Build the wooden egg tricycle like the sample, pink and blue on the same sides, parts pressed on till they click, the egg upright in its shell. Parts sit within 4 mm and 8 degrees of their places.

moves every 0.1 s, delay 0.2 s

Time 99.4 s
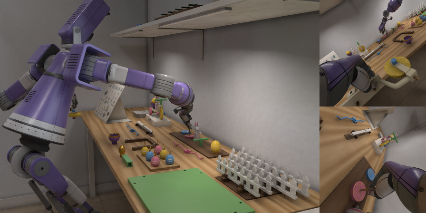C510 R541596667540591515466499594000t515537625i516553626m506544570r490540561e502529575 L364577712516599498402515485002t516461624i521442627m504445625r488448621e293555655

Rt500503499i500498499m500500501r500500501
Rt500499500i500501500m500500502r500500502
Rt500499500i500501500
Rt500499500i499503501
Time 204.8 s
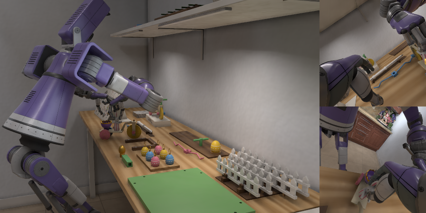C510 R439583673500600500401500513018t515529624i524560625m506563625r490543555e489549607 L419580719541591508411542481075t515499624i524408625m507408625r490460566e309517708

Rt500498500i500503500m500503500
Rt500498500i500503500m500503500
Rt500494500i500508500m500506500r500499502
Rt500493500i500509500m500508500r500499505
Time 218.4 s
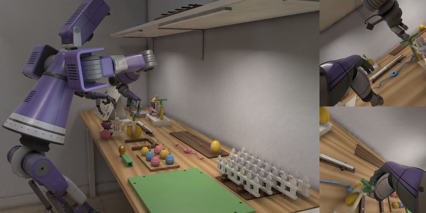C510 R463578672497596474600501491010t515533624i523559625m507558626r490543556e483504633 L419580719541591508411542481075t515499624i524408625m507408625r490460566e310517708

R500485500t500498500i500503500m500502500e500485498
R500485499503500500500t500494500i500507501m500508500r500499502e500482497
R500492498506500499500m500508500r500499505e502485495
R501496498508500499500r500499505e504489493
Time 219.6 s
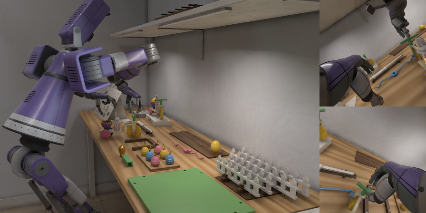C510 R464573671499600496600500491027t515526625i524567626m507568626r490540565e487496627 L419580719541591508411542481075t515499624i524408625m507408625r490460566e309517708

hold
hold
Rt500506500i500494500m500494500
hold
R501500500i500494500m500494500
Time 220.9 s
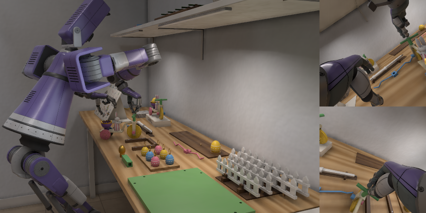C510 R464573671500600500600500491000t515539625i524552626m507552626r490540566e488496626 L419580719541591508411542481075t515499624i524408625m507408625r490460566e309517708

R499507500t501510497i499496498m499495498r500500498
R499506500t501510497i499496498m499495498r500500497
R499508499t502513495i498494498m500494497
R500510499t502513495i498493498m500493497r500500497
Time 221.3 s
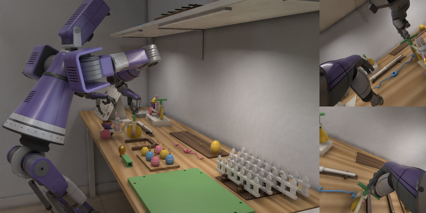C510 R464575672500600501600500491000t515542624i524550625m506550625r490540564e488497626 L419580719541591508411542481075t515499624i524408625m507408625r490460566e309517708

R500512499r500500497
Rm499494497
Rr500501497
hold
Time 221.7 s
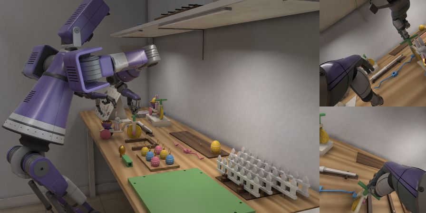C510 R464576672500600501600500491000t516543624i524550625m507549625r490540561e488498627 L419580719541591508411542481075t515499624i524408625m507408625r490460566e309517708

Rr500501497
hold
Rr500501498
hold
R501513498r500501499
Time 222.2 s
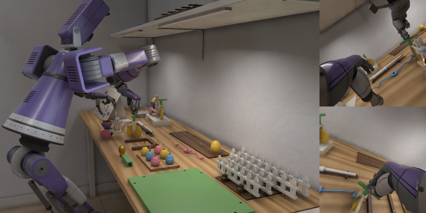C510 R464576672500600501600500491000t515543624i524549625m506550624r490542557e488498627 L419580719541591508411542481075t515499624i524408625m507408625r490460566e309517708

R501514498
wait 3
R502503498t501509496i498496498m499496498r500500501e499499501
R503494498t500499499i501507501m500505500r500499504e499493499
R503492499t500487501i501514501m500515501r500497507e498491499
Rt500483501i501513500m500517501r500499506e498494500
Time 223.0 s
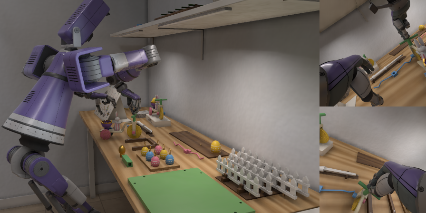C510 R463575672500600501600501491000t515543623i524550625m506550624r490543556e488498627 L419580719541591508411542481075t515499624i524408625m507408625r490460566e309518708

Ri499512499r500499506
Rr500500504
hold
R500499500
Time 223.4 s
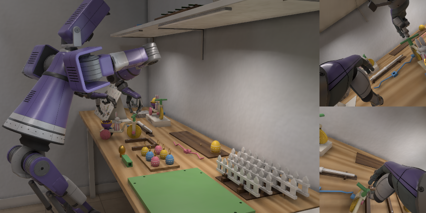C510 R464574671500600500600500491022t515528624i525564626m506566625r490541563e488495626 L419580719541591508411542481075t515499624i524408625m507408625r490460566e310517708

hold
hold
R498505500
R496510500
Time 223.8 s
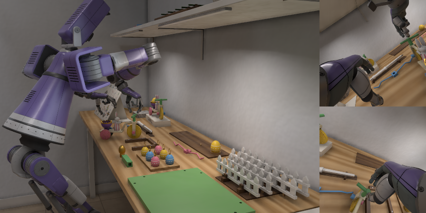C510 R464573671500600500600500491027t515526624i524568625m506568625r490541566e488495626 L419580719541591508411542481075t515499624i524408625m507408625r490460566e310517708

R496514500
R498513500
R499509500
hold
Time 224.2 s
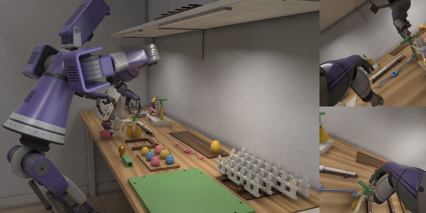C510 R463576671500600500600500491027t515526624i524568625m506568625r490541566e487497627 L419580719541591508411542481075t515499624i524408625m507408625r490460566e310517708

hold
hold
Rt500505500i500496500m500495500
hold
Rt500505500i500496500m500495500
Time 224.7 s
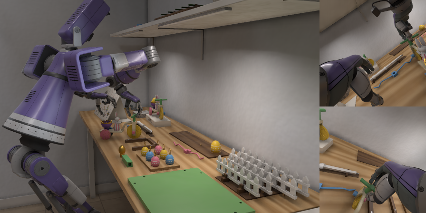C510 R463579671500600500600500491027t515526624i524568625m506568625r490541566e487499628 L419580719541591508411542481075t515499624i524408625m507408625r490460566e310517708

Rt500504500i500496500m500495500
Rt500503500i500496500m500495500
Rt500503500i500495500m500494500
Rt500504500i500495500m500494500
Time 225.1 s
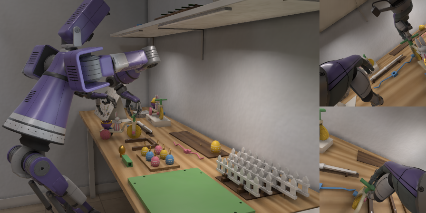C510 R463579671500600500600500491016t515532624i524563625m506562626r490541566e487499628 L419580719541591508411542481075t515499624i524408625m507408625r490460566e310517708

Rt500501500i500499500m500499499
Rt500507498i499498499m500497498r500500499
Rt501514495i499495498m500495497r500500497
Rt502517494i499493497m500492496
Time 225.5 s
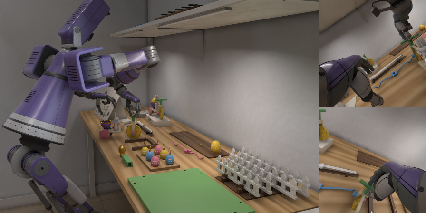C510 R463579671500600500600500491011t515532625i524559626m506558626r490541566e487499628 L419580719541591508411542481075t515499624i524408625m507408625r490460566e310517708

Rr500500497
Rt501516494i498491497m499491496r500500497
hold
Rr500500497
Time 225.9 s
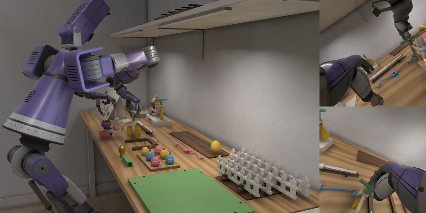C510 R463579671500600500600500491009t516535624i524559625m507557625r490541562e487499628 L419580719541591508411542481075t515499624i524408625m507408625r490460566e310517708

hold
R500499500i499492497r500501497
R500498500
R501497500
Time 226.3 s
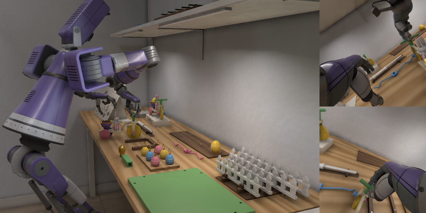C510 R463579671500600500600500491009t515535624i523559625m506557625r490541558e487499628 L419580719541591508411542481075t515499624i524408625m507408625r490460566e310517708

R501497500r500501498
R500497500
hold
hold
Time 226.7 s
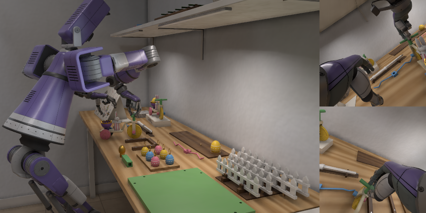C510 R463578671500600500600500491009t515534624i523559625m506557625r490542556e487498628 L419580719541591508411542481075t515499624i524408625m507408625r490460566e310517708

hold
hold
hold
hold
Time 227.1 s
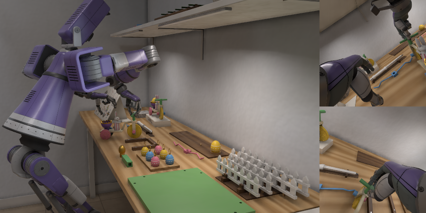C510 R463577671500600500600500491009t515534624i523558625m506557625r490542556e487498628 L419580719541591508411542481075t515499624i524408625m507408625r490460566e310517708

R500502500
R500504500
R500504500
hold
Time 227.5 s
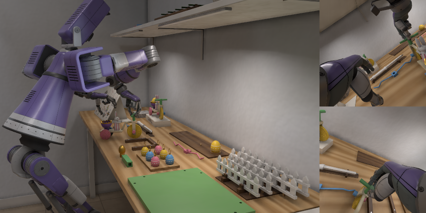C510 R463578671500600500600500491009t515534624i523559625m506557625r490542556e487499628 L419580719541591508411542481075t515499624i524408625m507408625r490460566e310517708

hold
hold
hold
Rt501509498i499496499m500496499
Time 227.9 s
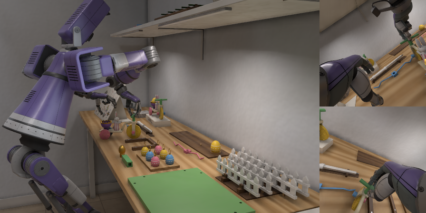C510 R463579671500600500600500491009t515534624i523559625m506557625r490542556e487499628 L419580719541591508411542481075t515499624i524408625m507408625r490460566e310517708

Rt500499500i500499500m500499500
Ri500501500m500501500
Rt500499500i500502500m500502500
Rt500499500i500503500m500503500
Rt500498500i500503500m500503500
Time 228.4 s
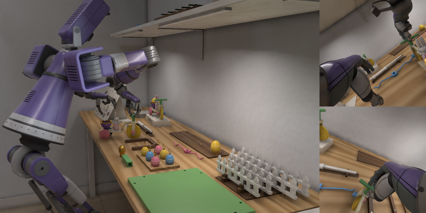C510 R463579671500600500600500491012t515532624i523560625m506558626r490542556e487499628 L419580719541591508411542481075t515499624i524408625m507408625r490460566e310517708

Rt500492500i500508500m500510500r500499504
Rr500499505
Rt500495500r500499505
Rr500499506
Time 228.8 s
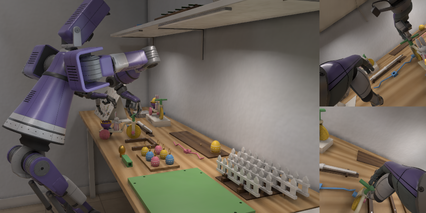C510 R463579671500600500600500491019t515529624i523564625m506563626r490542556e487499628 L419580719541591508411542481075t515499624i524408625m507408625r490460566e310517708

Rr500499505
hold
Rr500500502
hold
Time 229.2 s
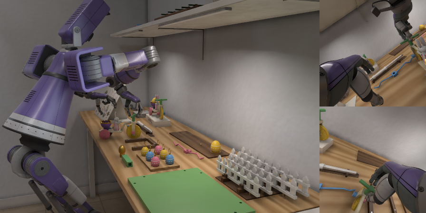C510 R463579671500600500600500491030t515524624i523569625m506569626r490540564e487499628 L419580719541591508411542481075t515499624i524408625m507408625r490460566e310517708

hold
hold
hold
hold
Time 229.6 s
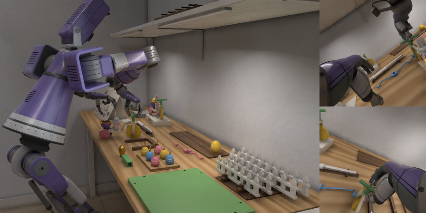C510 R463579671500600500600500491030t515524624i523569625m506569626r490540566e487499628 L419580719541591508411542481075t515499624i524408625m507408625r490460566e310517708

R500490500t500499500i500501500m500501500
R502480498t500494500i500507500m500507500
R513477491500496499500t500488500i500512500m500512499
R526483481499491499500t500486500i500514500m500514499
